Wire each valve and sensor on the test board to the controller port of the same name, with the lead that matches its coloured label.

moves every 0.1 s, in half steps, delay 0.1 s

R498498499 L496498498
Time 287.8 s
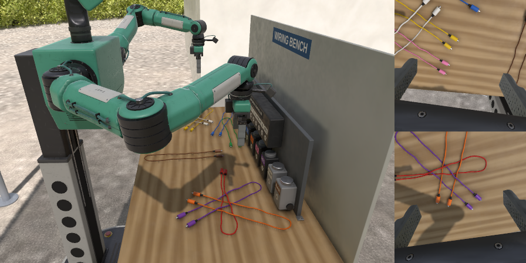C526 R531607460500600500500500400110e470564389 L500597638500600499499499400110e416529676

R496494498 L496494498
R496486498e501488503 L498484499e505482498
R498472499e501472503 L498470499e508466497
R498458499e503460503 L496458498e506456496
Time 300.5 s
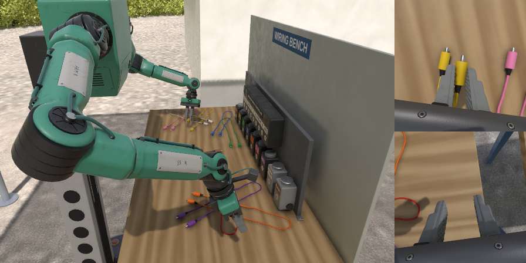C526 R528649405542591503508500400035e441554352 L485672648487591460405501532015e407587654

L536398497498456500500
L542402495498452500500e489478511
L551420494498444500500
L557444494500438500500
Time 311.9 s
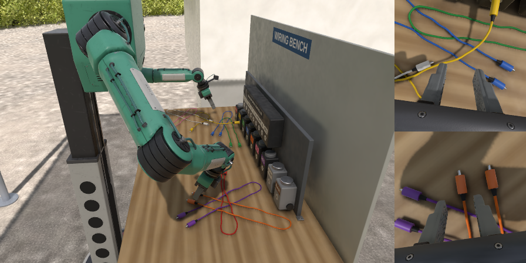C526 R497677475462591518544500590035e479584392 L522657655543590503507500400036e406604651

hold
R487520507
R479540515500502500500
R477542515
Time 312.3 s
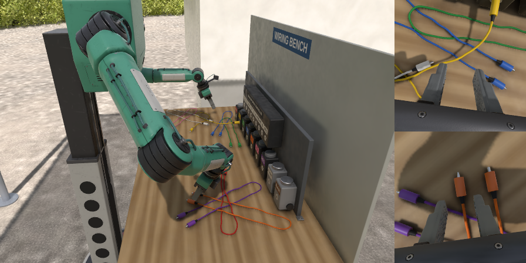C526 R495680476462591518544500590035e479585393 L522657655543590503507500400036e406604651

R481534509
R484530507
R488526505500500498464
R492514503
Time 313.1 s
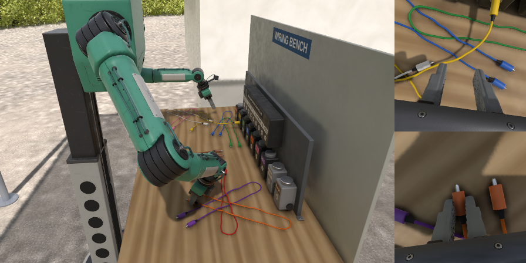C526 R491689479463591519545500589014e477591397 L522657655543590503507500400036e406604651

R505432510500518500500
R509406517502524500500
R509396519502528500500
R511390521500528500500
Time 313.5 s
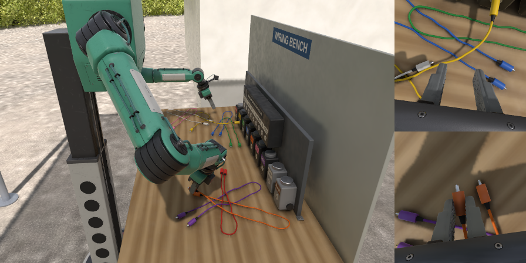C526 R493673482466591524557499582014e477585392 L523657655543590503507500400036e406604651

R511390521500528502500
R515390523500532502500
R518392525502534500500
R532398534502540500500
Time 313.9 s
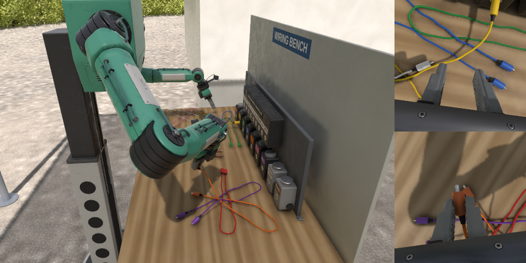C526 R496649486472591531575500567014e476577386 L522657655543590503507500400036e406604651

R545406539500548500500
R559418548500554500500e533494516
R573432555500560500500e540502527
R584446560502564500500
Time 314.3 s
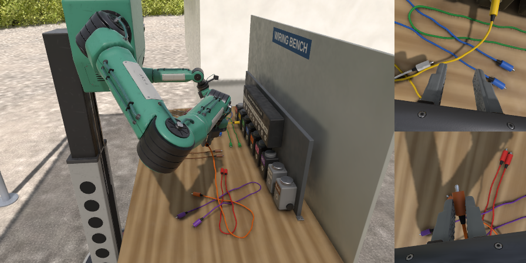C526 R507630496485591539594500535014e480574386 L522657655543590503507500400036e406604651

R588458562502564500500
R588466564500566498500
R586474566500568498500
R577492571500568498500
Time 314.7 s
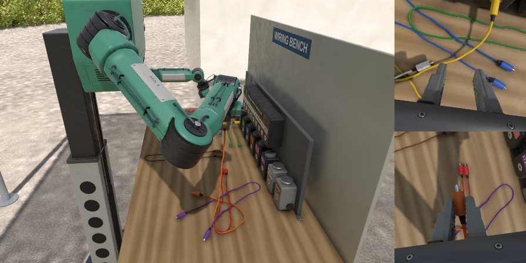C526 R527622509506591542599500487014e490578397 L523657655543590503507500400036e406604651

R565514578500568500500
R545538583500564500500
R525558582500558498500
R511570579500552498500
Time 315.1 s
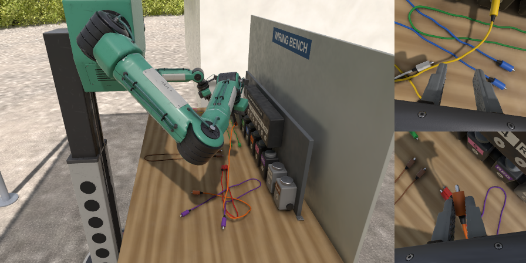C526 R540626527524591534581501441014e499589417 L523657655543590503507500400036e406604651

R501576574500546498500
R497578572500544498500
R499580572500544500500e481548603
R499580572500544500500e481540605
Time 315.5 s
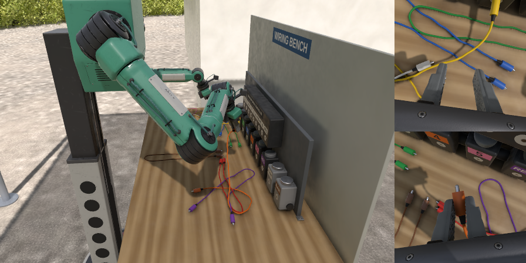C526 R541643544535591524556500417014e496602439 L522657655543590503507500400036e406604651

R499580572500544498500
R499580572500544498500
R501576568500540500500
R508568555500532500500
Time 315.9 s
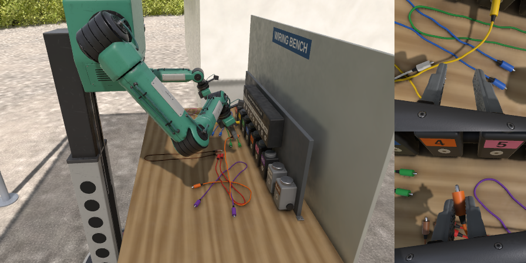C526 R542660560541591511525500403014e491610462 L523657655543590503507500400036e406604651

R521560540500524500500
R534554526500516500500
R543548517500510500500
R544538509e515478543
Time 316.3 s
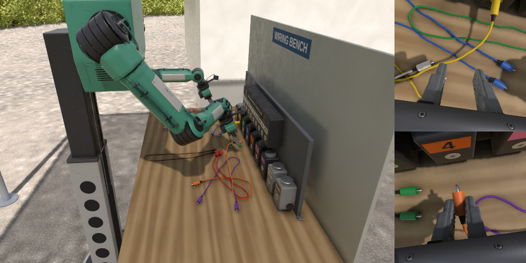C526 R549672569542591504509500400014e488610480 L522657655543590503507500400036e406604651

R538528503e516478531
R522514497
hold
R498498496
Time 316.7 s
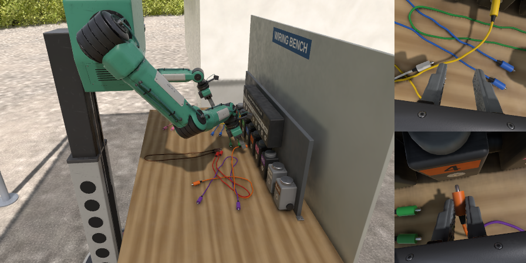C526 R556678570542591503507500400014e490607487 L523657655543590503507500400036e406604651

hold
hold
hold
R506500498500502498500
R512500499
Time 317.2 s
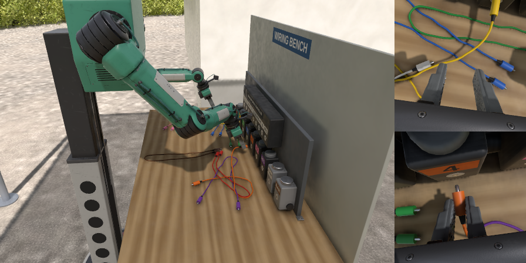C526 R556678570542591503508500400014e490607487 L522657655543590503507499400036e406604651

R514500499
R514498499
R514496499
R516496499
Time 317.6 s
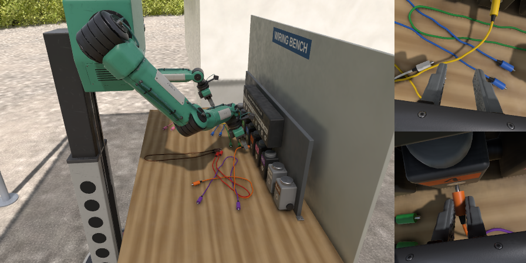C526 R559679570543590503507500400014e491605489 L522657655543590503507499400036e406604651

R530494500
R540494501
R536496500
hold
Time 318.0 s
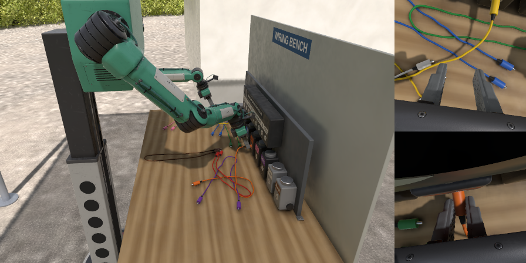C526 R561678570541591502507500400014e492603492 L522657655543590503507500400036e406604651

R524496500
R516498499503500492500
R506498498
R498500498
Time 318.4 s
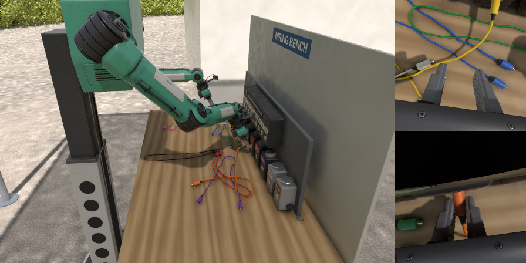C526 R561678570541591503507500400014e492603492 L522657655543590503507499400036e406604651

R498500498
hold
hold
hold
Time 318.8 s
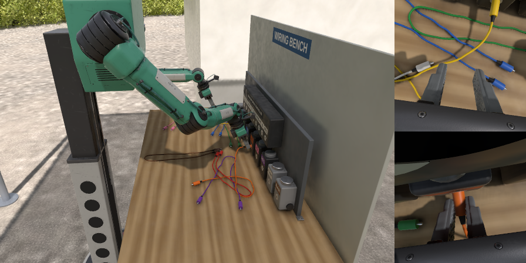C526 R561678570543590503507500400014e492604491 L523657655543590503507499400036e406604651

R498498498500500500521
hold
hold
hold
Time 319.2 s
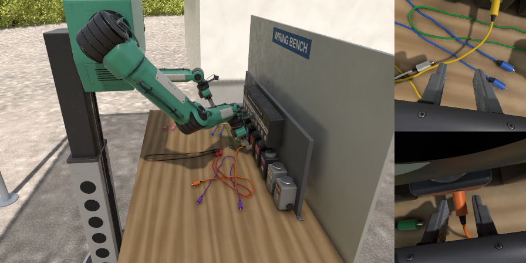C526 R561678570543590503507500400035e492604491 L523657655543590503507499400036e406604651

R494494496 L501498492500502500505
R480476495 L512502469500516498500
R466456492 L526508440500530494500
R453440477e500518446 L538510418501540492500
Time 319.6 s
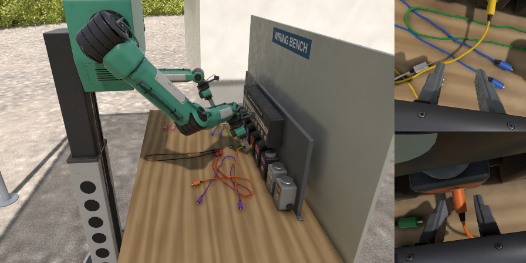C526 R560676570543590503507500400035e491605488 L524658653543590501502499400041e407604651

R449436455e499520426 L542512405499546492500
R457450425e494520411 L547512401499548492500
R470472404e490518403 L547512401497548492500
R479484394e489514399 L545512403497548492500
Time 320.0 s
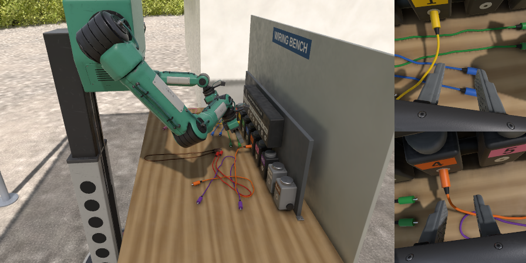C526 R550664561543590503507500400035e490610472 L533661634546587485470500405041e415606651

R481488393e487510399 L542514405496548494500
R483488393e483502399 L542516405494548494500
R481490393e481498400 L542520407494546494500
R481490393e478492402 L536534418494542494500
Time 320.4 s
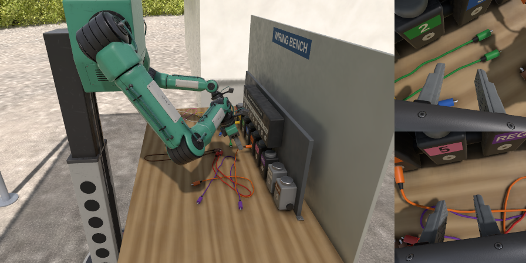C526 R546661538543590503507501400035e487612450 L543665613542584467438500421041e429608648

R481488393e476488404 L526548436496532496500
R481486393e472482404 L515550461498518498500
R481488393e470476406 L505542484
R481488395e470470408 L498524498500502500500
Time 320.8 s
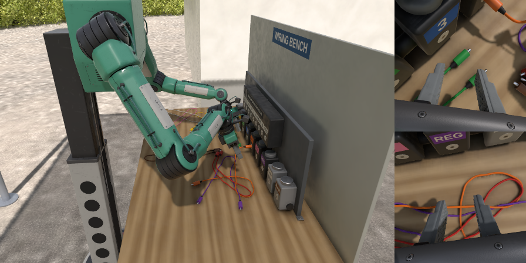C526 R542659515543590503507500400035e481610427 L550674599535582455421500438041e440612641

R481488394
R481488395
R483488395
R483488395
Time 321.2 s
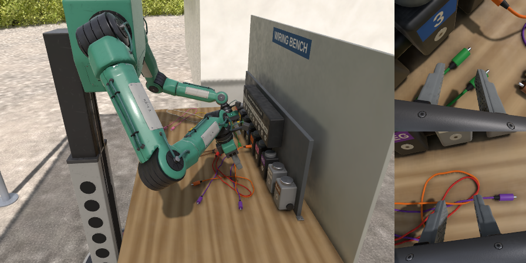C526 R538657492543590503507500400035e473602407 L550678599535582454421500439041e441613639

R483488395e465440418
R481488397e465432422
R481486395
R481486395
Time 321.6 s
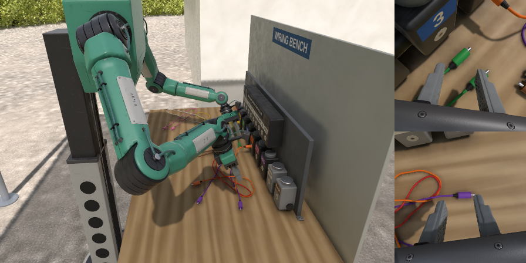C526 R535654469543590503507500400035e464590388 L550678599535582455421500439041e441613639

R481488395498500502500
R483488397
R481488396
R481488395
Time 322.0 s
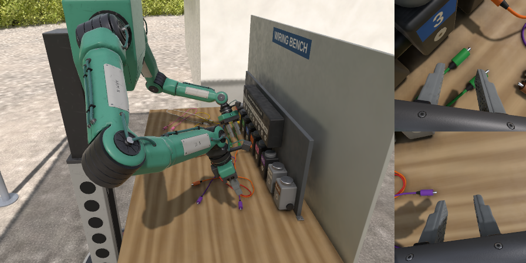C526 R531652446542590503507500400035e454572374 L550677598535582455421500439041e441613639

R481486396
R482488405
R485490419
R491492451
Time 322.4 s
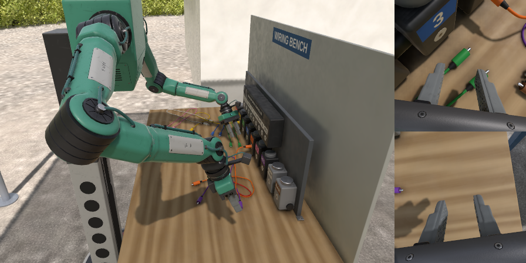C526 R527649424543590503507500400035e447553365 L550677598535582455421500439041e441613639

hold
hold
hold
hold
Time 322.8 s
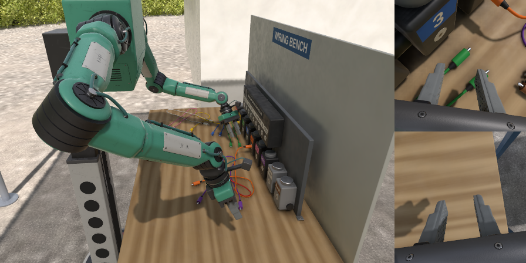C526 R527649417542591503507500400035e445547364 L550677598535582455421500439041e441613639

hold
R496498502 L496498502
R496498504
L498498502
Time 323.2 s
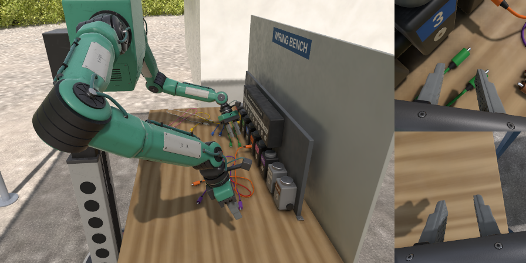C526 R526649417542590502506500400035e445547364 L550677598535582455421500439041e441613639

L498498502
hold
hold
L507518488
L515536479500498498500
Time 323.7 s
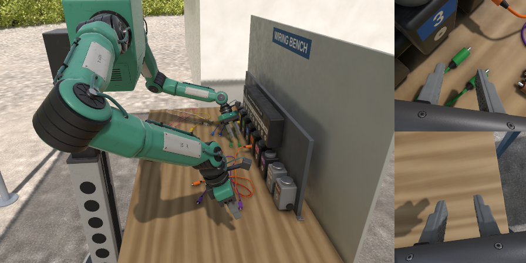C526 R526649418542591502506500400035e445548364 L550678599535582455421500439041e441613639

L518538477
L513530483
L511526487
L505522488500502500497
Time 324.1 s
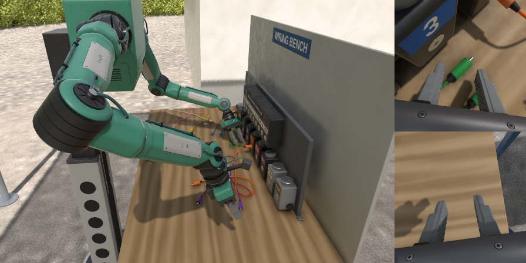C526 R527649418542591502506500400035e445548364 L554686594536582455421500438041e445615634

L496512494500516500500
L488502497500530500500
L480498501500540500500
L476498500498546500493
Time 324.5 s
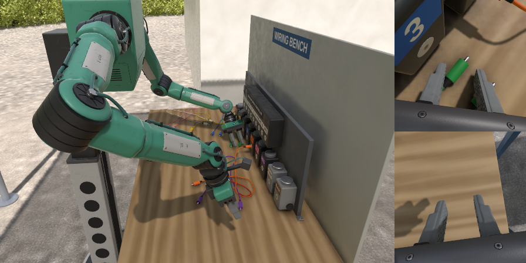C526 R526649418542590502506500400035e445548364 L553688592528582450413500451038e449615632

L480498501498540500500
L484498501500530500470
L490498501500516500500
hold
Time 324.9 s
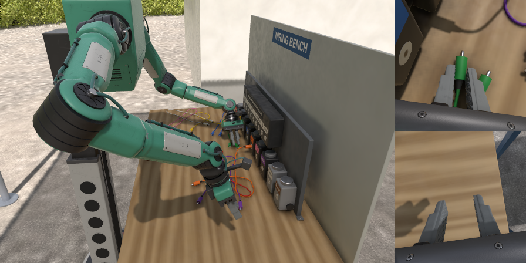C526 R526649418542591502506500400035e445548364 L549688592514582444403501476015e454612634

hold
L498498500
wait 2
L489478515500492500500
L480454531500482500500
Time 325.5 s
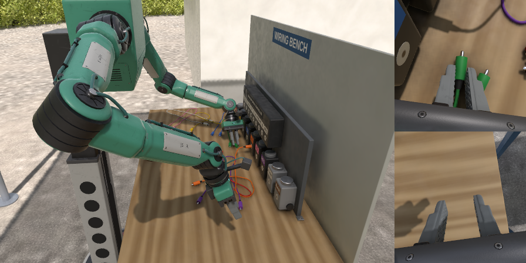C526 R526649418542591502506500400035e445548364 L549688592514582444403500477014e454612634

L471440542500468500500
L471438546500452500500
L475452542500442500500
L482468533498438498500e423508507
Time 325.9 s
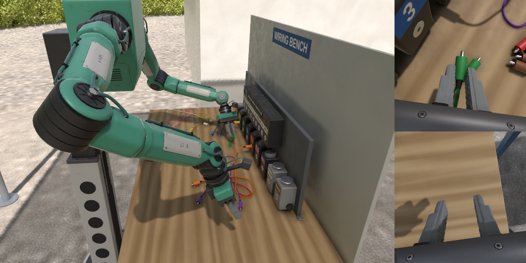C526 R526649418542590502507500400035e445547364 L544677600526582450411500454015e440610644

L486476527498434498500e429516487
L488478527500434500500e436522474
L492484530500434500500e447528456
L496496534500434500500e456536439
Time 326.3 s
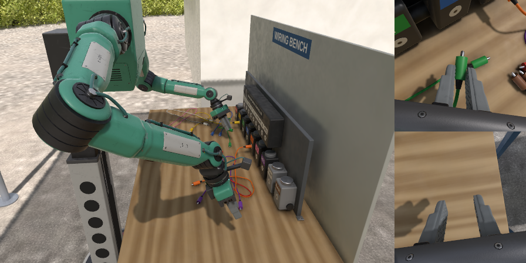C526 R526649418542590502506500400035e445548364 L541671607547582467442500418015e424612643

L502508536500434500500e471542422
L507518539502436500500e488544411
L522524534502446500500e512538415
L536528526500460500500
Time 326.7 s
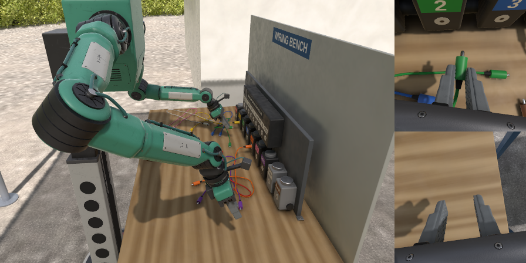C526 R526649418542591502506500400035e445548364 L541672615557582493488500401015e417621627

L543528517500476500500
L540522509
L522512503
hold
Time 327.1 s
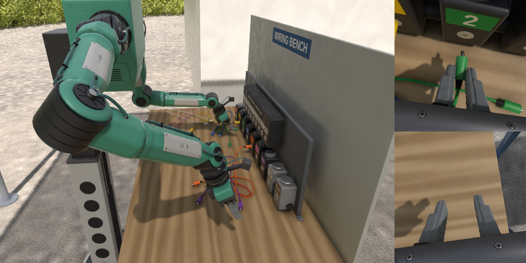C526 R527649418542591502506500400035e445548364 L550678619557582504508500400015e425625617

hold
L498498500
hold
L506498502
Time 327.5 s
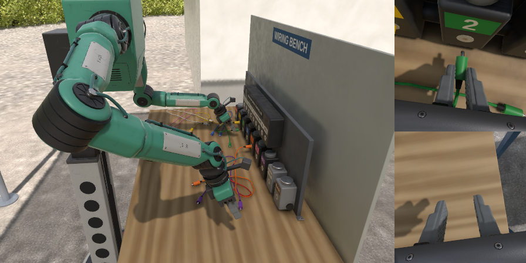C526 R526649418543590502507500400035e445548364 L550678619558582504507500400015e426625617

L514496503500502500500
L518494503
L516496503
L514498503
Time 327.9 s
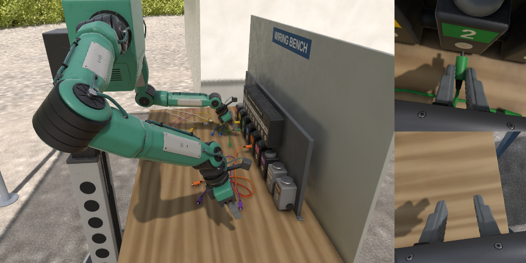C526 R526649418542591502506500400035e445548364 L553678619557582504506500400015e429624617

L516498501
L524496502
L536492504
L538492505
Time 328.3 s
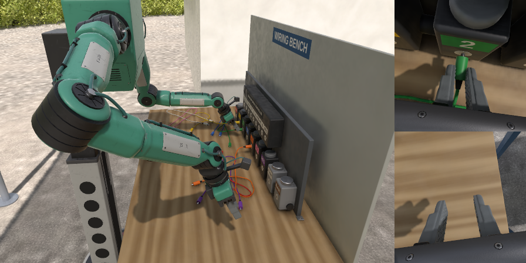C526 R526649418543590502507500400035e445548364 L556678619556583504507500400014e433624617

hold
L524492504
L516494503
R502500502 L508496503
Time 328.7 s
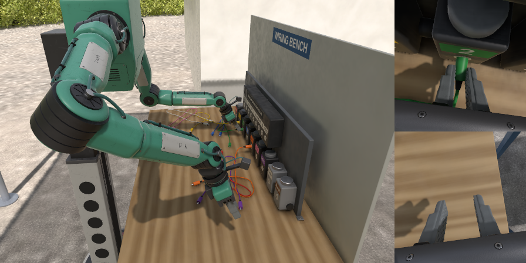C526 R526649418543590502507500400035e445548364 L557678619554584504506500400014e435624617

L498496500
L496498500
hold
hold
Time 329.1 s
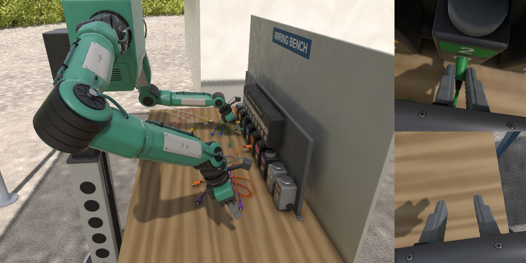C526 R527649418542591502506500400035e445548364 L557678619557582504507500400014e433624617

L498498500500502500522
hold
hold
L496498500
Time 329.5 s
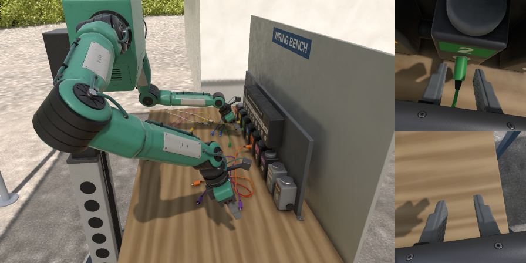C526 R526649418542591502506500400035e445548364 L557678619557582504506500400036e433624618

R499500510500506500500 L490492501
R506508534500526500500 L474476500
R510514561500548500500e528592528 L454456501
R515516575500562500500 L435442508
